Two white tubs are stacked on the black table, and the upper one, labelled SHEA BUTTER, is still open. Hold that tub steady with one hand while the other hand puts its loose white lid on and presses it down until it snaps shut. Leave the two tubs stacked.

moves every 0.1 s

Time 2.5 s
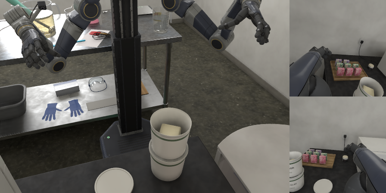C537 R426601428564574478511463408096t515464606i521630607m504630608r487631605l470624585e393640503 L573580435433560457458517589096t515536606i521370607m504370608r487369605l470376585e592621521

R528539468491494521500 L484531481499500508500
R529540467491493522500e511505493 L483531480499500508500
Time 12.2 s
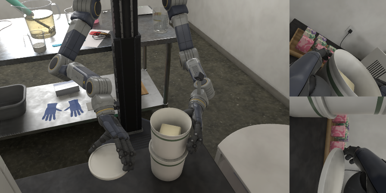C537 R474650368470571436589496454096t515474615i521621615m504618617r487615617l472611598e415628468 L524640388412521457456500590096t515532611i521376612m504375613r487375609l471381590e555641511

R501462502500498500500 Lt500503497i500509507m500509506r500508506l501504504
R501462501500497500500 L501499501i500504503m500505504r500504503l500503503
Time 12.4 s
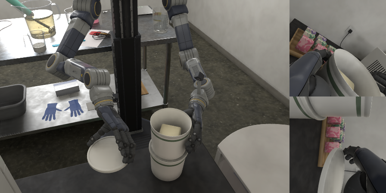C537 R474642368471571435589496455096t515474615i521621615m504618617r487615617l472611598e414624466 L524640388412521457456500590096t515531611i521381616m504379616r487378612l471383593e555641512

R500462501500497500500 L502499502t500504496i500506504m500508506r500508506l500505504
R501462502500498500500e497478488 L502498503i500506503m500505503r500504503l500505504
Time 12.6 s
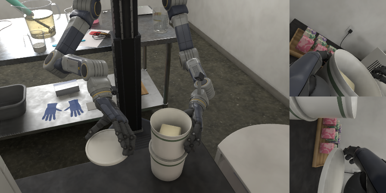C537 R474634368472571435591496458096t515474615i521621615m504618617r487615617l472611598e413621464 L524640388412521457456500590096t515535608i521384618m504383619r487382615l472386595e555641512

R504463503500498500500 L502498503i500505503m500505503r500505503l500505504
R512467506500497500500 Lt500497502i500501500m500500499r500504502
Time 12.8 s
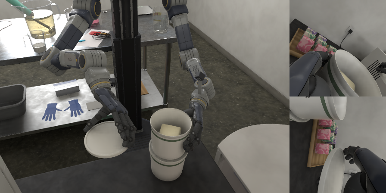C537 R474625368473571434591496459096t515474615i521621615m504618617r487615617l472611598e412616462 L524640388412521457456500590096t515535607i521388620m504387621r487385617l472389597e555641512

R521474509500496500500 Lt500493505i500501500m500500499r500505503l500504503
R528484512500497500500 Lt500489507i500504501m500502500
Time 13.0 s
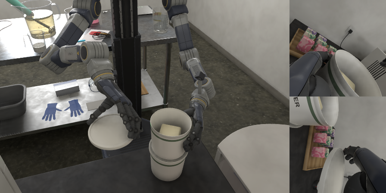C537 R479620370475571434592496462096t515474615i521621615m504618617r487615617l472611598e414613460 L525640388412521457456500590096t515533609i521387620m504387620r488388619l472391599e555641512

R532493514500497500500 Lt500489507i500506502m500503501r500500501l501500500
R534497515500497500500 Li500506502r500501500l500501500
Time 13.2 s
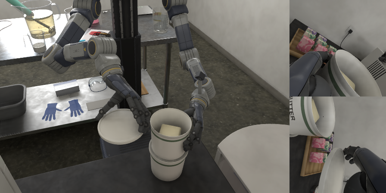C537 R484618372476571433593496463096t515474615i521621615m504618617r487615617l472611598e417612458 L525640388412521457456500590096t515529612i521388620m504388621r488390620l472393600e555641512

R534499515500497500500 Li500508503m500502501r500501501l500501501
R534500515 Lt500491504i500508504m500505503r500505502l500504503
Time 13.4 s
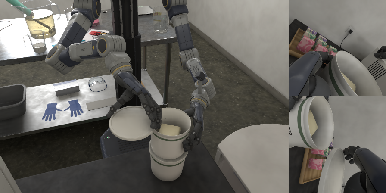C537 R494618376478571433594497466096t515474615i521621615m504618617r487615617l472611598e421612457 L525640388412521457456500590096t515522616i521392621m504389621r488390620l472393600e555641512

R534501515500498500500e519496495 Lt500491504m500506503r500505502l500504503
R534502515500497500500e519495495 Lt500490504i500508503r500505501
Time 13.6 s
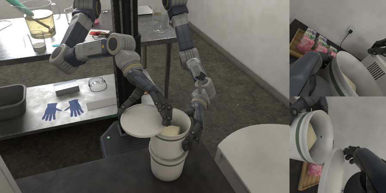C537 R501618379479571433594497467096t515474615i521621615m504618617r487615617l472611598e425611456 L525640388412521457456500590096t516520618i521392622m504392624r488393621l472395602e555641512

R533503514500497500500e520497496 Lt500490503i500511504m500506502r500505500l500503502
R530504513e520499498 L500499501i500513504m500507502r500504500l500503502
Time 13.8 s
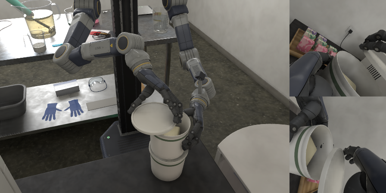C537 R507619381480571432595497469096t515474615i521621615m504618617r487615617l472611598e430610455 L525640388412521457456500590096t516518619i521391622m504392624r488395622l472397603e555642512

R526504511500498499500e517500499 Lt499493502i499510504r500502501
R521506510 Lt499497500i499508503m500505501r500502501
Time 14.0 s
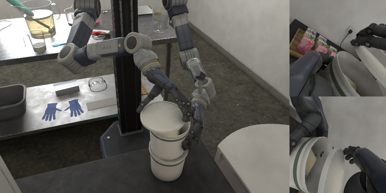C537 R515620384482571432596497471096t515474615i521621615m504618617r487615617l472611598e433610455 L525640388412521457456500590096t516518619i521391623m504393625r488396621l472399604e555641512

R515508508 Lt498500499i499506502m500503501
R511507506 Lt499501499i500506502r500499500
